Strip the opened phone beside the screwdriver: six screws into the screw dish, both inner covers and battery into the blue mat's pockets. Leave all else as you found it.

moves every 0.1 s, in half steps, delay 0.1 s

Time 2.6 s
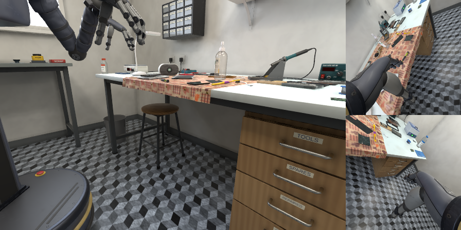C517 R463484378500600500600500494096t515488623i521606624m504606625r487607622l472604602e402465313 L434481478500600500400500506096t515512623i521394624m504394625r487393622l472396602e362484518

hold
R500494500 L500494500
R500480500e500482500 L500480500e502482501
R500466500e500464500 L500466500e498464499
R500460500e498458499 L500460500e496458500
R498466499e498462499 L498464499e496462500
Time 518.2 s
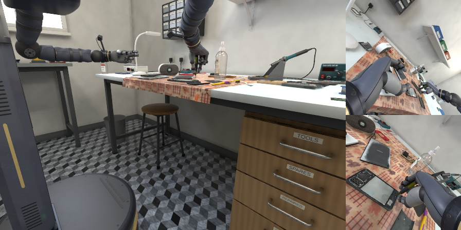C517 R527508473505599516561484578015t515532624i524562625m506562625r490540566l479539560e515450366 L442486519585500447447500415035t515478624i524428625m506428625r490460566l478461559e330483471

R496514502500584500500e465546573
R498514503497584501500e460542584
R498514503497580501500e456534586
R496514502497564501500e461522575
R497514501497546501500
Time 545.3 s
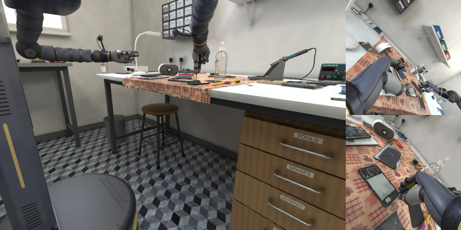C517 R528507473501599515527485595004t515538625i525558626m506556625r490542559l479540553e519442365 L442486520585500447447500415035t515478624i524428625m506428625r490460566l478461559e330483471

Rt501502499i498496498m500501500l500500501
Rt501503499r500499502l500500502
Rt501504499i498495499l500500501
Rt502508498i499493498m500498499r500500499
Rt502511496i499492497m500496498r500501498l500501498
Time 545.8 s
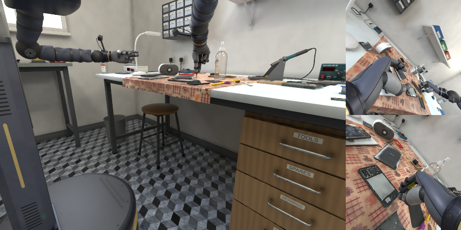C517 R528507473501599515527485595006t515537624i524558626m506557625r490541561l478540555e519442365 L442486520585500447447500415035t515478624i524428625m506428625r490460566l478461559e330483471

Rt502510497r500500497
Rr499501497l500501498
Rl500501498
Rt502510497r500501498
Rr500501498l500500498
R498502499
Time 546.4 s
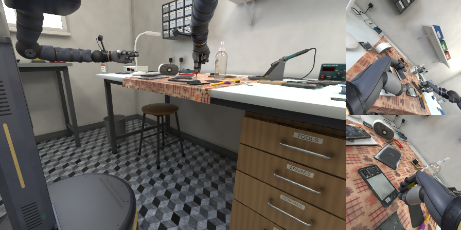C517 R528507473501599515527485595004t515538624i524558626m506556624r490542557l478542552e519442365 L442486520585500447447500415035t515478624i524428625m506428625r490460566l478461559e330483471

hold
R500500500
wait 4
R502500501
hold
R500502500
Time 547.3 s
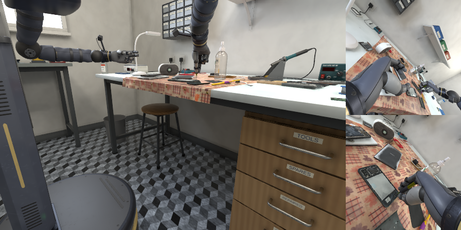C517 R528508473501599515527485595004t515538624i524558626m506556624r490543556l478542551e518442365 L442486520585500447447500415035t515478624i524428625m506428625r490460566l478461559e330483471

R498504499
hold
Ri498492497m500497499
Rt503511496i498491497m500496498
Rt503512496i498490497m500495498
Rt503513496
hold
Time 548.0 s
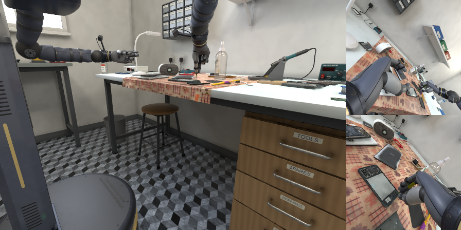C517 R528508473501599515527485595003t515538624i525557626m506555624r490543556l478542551e518442365 L442486520585500447447500415035t515478624i524428625m506428625r490460566l478461559e330483471

Rt502512497m500497499
Rt502510497i497492497m500499499
Rt502507498i497493498
Rt502505498i498494498m500501500r500500501
Rt502504499i499495498r500500502l501500501
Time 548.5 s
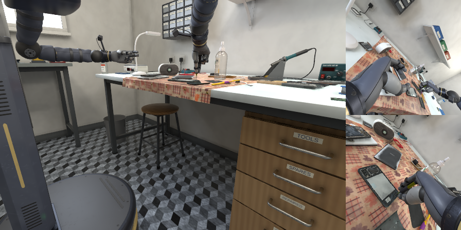C517 R528508473501599515527485595003t515538625i524558626m506555624r490543556l478542551e518442365 L442486520585500447447500415035t515478624i524428625m506428625r490460566l478461559e330483471

Rt501503499i499495498m500501501r500499503l501499503
R498502499t501504498r500499503
R498500499t501507498i498493498m500499500
Rt502508498i498492498r500500499l500500499
Rt502508498i498492497r500501498
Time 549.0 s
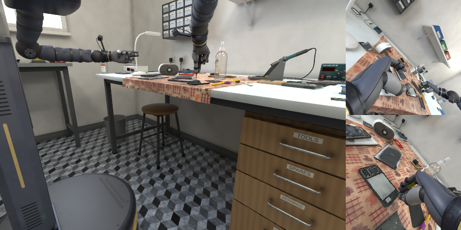C517 R528508473501599515527485595004t515538624i524558626m506555624r490542559l478541554e518442365 L442486520585500447447500415035t515478624i524428625m506428625r490460566l478461559e330483471

R500502500l500501498
R500504500t502506498i499494498
Rt502505499l501500500
hold
Rt502506498
hold
Rt501504499i498495498m500501500r500499501l500500501
Rr500499502l500500502
Rt501505499i498493498m501500500
Rt502508498i498492498m500499500r499500500l501500500
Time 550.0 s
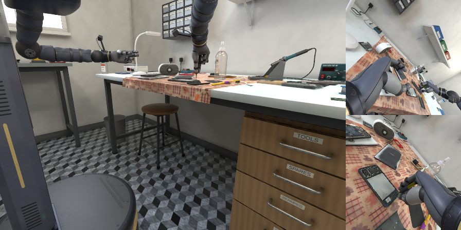C517 R528508473501599515527485595004t515538625i524558626m506555624r490542558l479541553e518442365 L442486520585500447447500415035t515478624i524428625m506428625r490460566l478461559e330483471

Ri498492497r500501498l500500499
Rt502507498i499493498l500500498
Rt501505498i499494498m501500500l500500499
Rt501503499i499495498m501501500r500500501l500500501
Rt501502499i499496498r500499502l501499502
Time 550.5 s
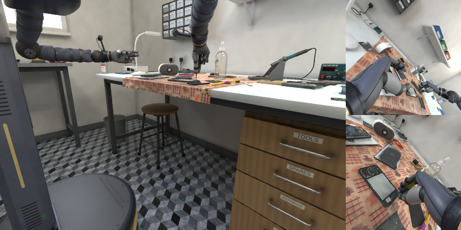C517 R528508473501599515527485595003t515538625i524558626m506555624r490543557l478541552e518442365 L442486520585500447447500415035t515478624i524428625m506428625r490460566l478461559e330483471

R499500497t501503499r500499503l501499503
Rt501507498i498493498m500499500
Rt502510497i498491497m500497499r500500499l500501499
R500502500r500501497
R500504500
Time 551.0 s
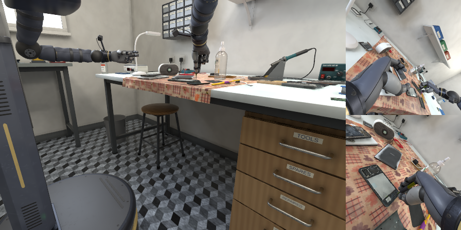C517 R528508473501599515527485595003t515538624i524558626m506555624r490542560l479540555e518442365 L442486520585500447447500415035t515478624i524428625m506428625r490460566l478461559e330483471

Rt502508497m500499499r499501498l500501498
R500504500t502509497r499501498
Rm500498499
Rt502512496i497490497m500497499l500500499
Rt502513495i497489496m500496498
hold
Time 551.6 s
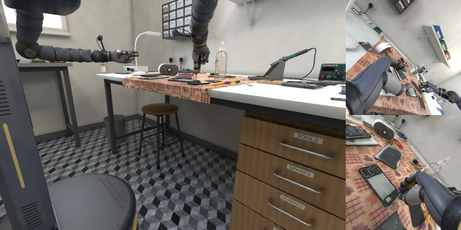C517 R528508473501599515527485595003t515538624i524558626m506555624r490543556l478542551e518442365 L442486520585500447447500415035t515478624i524428625m506428625r490460566l478461559e330483471

Rt502512496i498490497m500497499
hold
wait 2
R500502500t502509497i498492497m500498499
R502500501t502508498i498493497m500499500
Rt502507498
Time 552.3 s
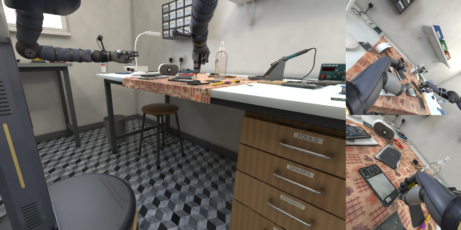C517 R528508473501599515527485595003t515538624i525557626m506555624r490543556l478542551e518442365 L442486520585500447447500415035t515478624i524428625m506428625r490460566l478461559e330483471

Rt502505499i498494498m500501500
R500504500t501504499i498495498r500499501l501499501
Rr500499502l501499502
R500504500t501505498
Rt502508498i498492498m500499500
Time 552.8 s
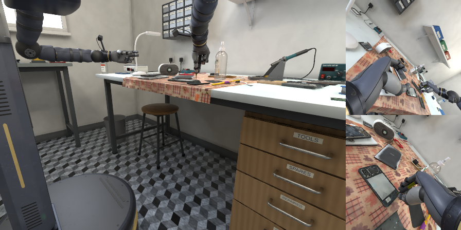C517 R528508473501599515527485595004t515537624i524558626m506555624r490542557l478541552e518442365 L442486520585500447447500415035t515478624i524428625m506428625r490460566l478461559e330483471

Rt502511497i498490497m500498500r500500499l500501500
Rt503515495i498489496m500496498r500501499l500501499
Rt502513496i498491497m500497499r500501498
Rt502509497i498492497m500499499l500500499
Rt502507498i498493498m500501500
Rt502505499i498494498
Rr500499501l501500501
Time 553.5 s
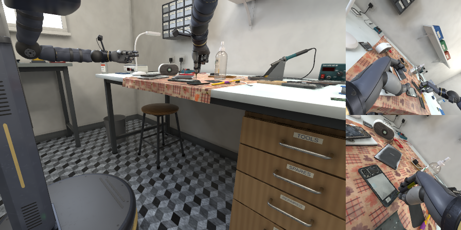C517 R528508473501599515527485595003t515538624i524558626m506555624r490543556l478541552e518442365 L442486520585500447447500415035t515478624i524428625m506428625r490460566l478461559e330483471

Rt502505499i499495498m500501501r500499502
Rt501504499l501499502
Rr500499502
R500502500t501503499i499496499r500499502l500499502
R500500500m500501500r500499503l500499502
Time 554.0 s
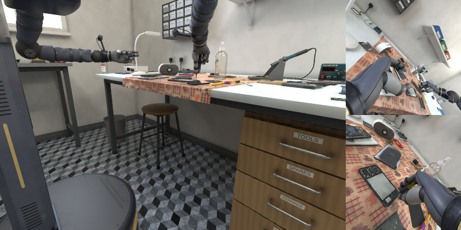C517 R528508473501599515527485595004t515537625i525558626m506556625r490541559l478540554e518442365 L442486520585500447447500415035t515478624i524428625m506428625r490460566l478461559e330483471

hold
Rt501503499r500500502l501500502
R502502501t501504499i498495498m500499500l501500501
R502504501
R501504498t501505498r500500499l500500499
R501504498t501507498i499494498m500499499r500500498l500501498
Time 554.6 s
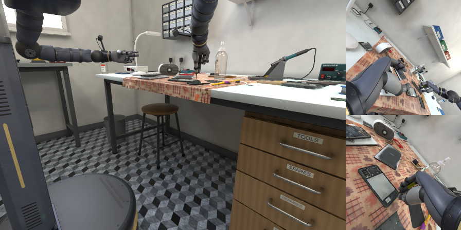C517 R528508473501599515527485595005t515537625i524558626m506556625r490541562l479540556e518442366 L442486520585500447447500415035t515478624i524428625m506428625r490460566l478461559e330483471

Rt502508498m500498499r500500497
Rt502511497i498492497m500497498l501501498
Rt502513496i498491497m500496498r500501497l500501498
Rt502512496l500501498
Rt502511496i498492497m500497499r500501498l500501498
Rt502510497r500501498
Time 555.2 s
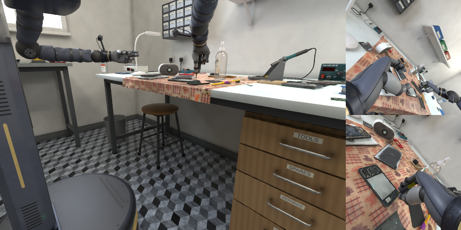C517 R528508473501599515527485595003t515538624i524558626m506555624r490542558l478541553e518442365 L442486520585500447447500415035t515478624i524428625m506428625r490460566l478461559e330483471

Rt502509497
Ri498493498
Rm500498499
Ri498492497
Rt502508497i499493497
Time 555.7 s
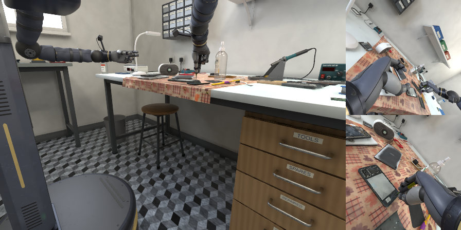C517 R528508473501599515527485595004t515538624i524558626m506555624r490543556l478542551e518442365 L442486520585500447447500415035t515478624i524428625m506428625r490460566l478461559e330483471

R501510498
R500514496t502509497i498492497
R499514494t502513496i498491497m500496498e500500500
Rt503518494i497488496m499494497e502496501
Rm499493497
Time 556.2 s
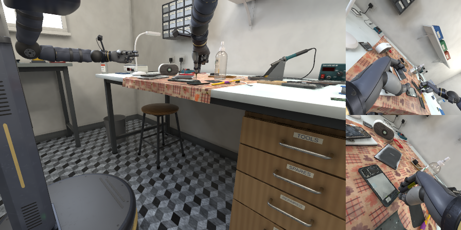C517 R528508473501599516527485595003t515538624i524558625m506555624r490543556l478542551e518442365 L442486520585500447447500415035t515478624i524428625m506428625r490460566l478461559e330483471

R501514498m499494498
R501514498t503514495i497489496m500498499
Rt503512496i498491497m501500500
Rt502508497i498492497m501502501
Rt502507498i498493498m500502501
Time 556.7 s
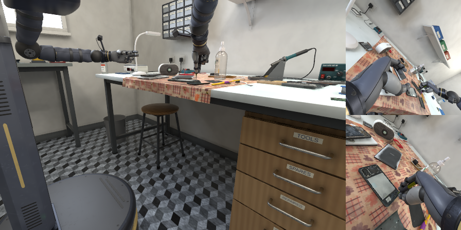C517 R528508473501599516527485595001t515539624i525558626m506553623r490543556l478542551e519441365 L442486520585500447447500415035t515478624i524428625m506428625r490460566l478461559e330483471

Rt502506498m500502501
hold
Rt502506498r500500501
Rm500502501l500499501
hold
Rt502507498
Ri498492497l501500499
Rt502508498m500501500r499500499
Rl500501499
Rt502509497i498491497
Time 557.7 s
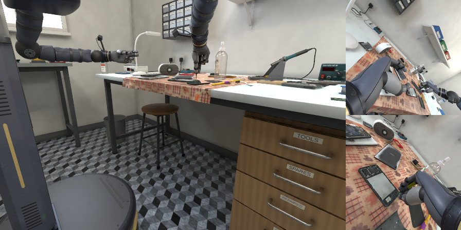C517 R528508473501599516527485595003t515538624i524558626m506554624r490542556l478541551e519441365 L442486520585500447447500415035t515478624i524428625m506428625r490460566l478461559e330483471

Rm501500500r500501499
hold
Rt502510497i498490496
Ri498489496m500499500
Ri498490497
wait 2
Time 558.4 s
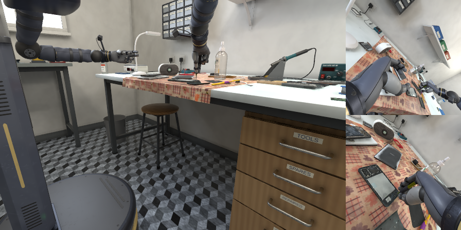C517 R528508473501599516527485595002t515538624i525558626m506554624r490543556l478542551e519441365 L442486520585500447447500415035t515478624i524428625m506428625r490460566l478461559e330483471

Rt502508498i498492497m500500501
Rt502507498m500501501
Rt502506499i498493498m500502501
Rt501504499i498494498r500499501l501499501
Rt501503499i498495499m500503501r500499502l501499502
Ri499496499r500499503l501499503
Rt501502499r500499504l501499503
Rl501499503
Rt501504499i498495498m500499499r500499502
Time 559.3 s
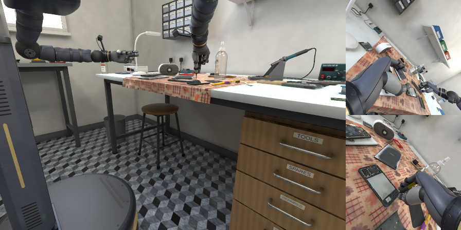C517 R528508473501599516527485595005t515537624i525558626m506557625r490542559l478541554e519441365 L442486520585500447447500415035t515478624i524428625m506428625r490460566l478461559e330483471

Rt501507498i498494497m500497498
Rt501509497i498493497m500496498r500500498l500501498
Rt502511497i498491497
Rt503515495i498489496m500494498r500501497
Rt503516494i498488496m500494497r500501497l500501498
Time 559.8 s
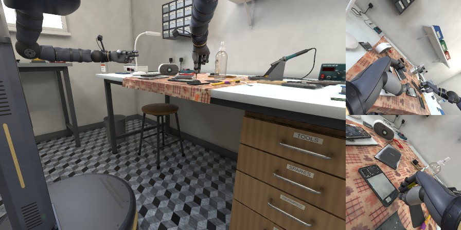C517 R528508473501599516527485595004t515538624i524558626m506556625r490541559l479541554e519442365 L442486520585500447447500415035t515478624i524428625m506428625r490460566l478461559e330483471

Rt503515495i498489496m500495498
R501514498t502512496i497491497m500497499r500501498l500501498
Rt502510497i497492497m500499500
Rt502509497
Rt502507498i498493498m500501500
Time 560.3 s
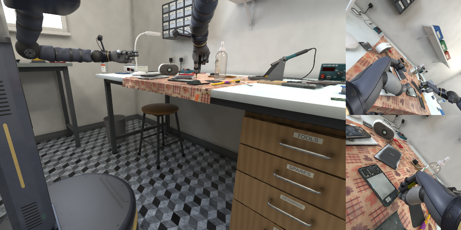C517 R528508473501599516527485595002t515539624i524558626m506554624r490543556l478542551e519441365 L442486520585500447447500415035t515478624i524428625m506428625r490460566l478461559e330483471

Rt502506498i499494498
Rt501505498r500500501l501500501
Rt501505499l501499501
Rt502507498i498492497
Rt502510497i497491497m500499500
Ri498492497r500500499l500500499
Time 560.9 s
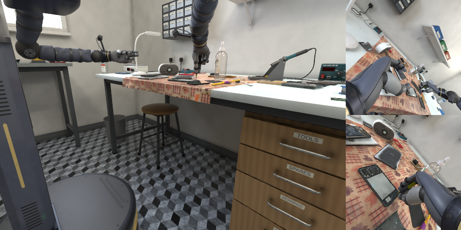C517 R528508473501599516527485595003t515538624i525558626m506555624r490543557l479541552e519441365 L442486520585500447447500415035t515478624i524428625m506428625r490460566l478461559e330483471

Rt502509497l500501499
Rt502508498
R501514498497498501500t502507498i498493498m500501500
R499514497497496501500
R499514497499490502500
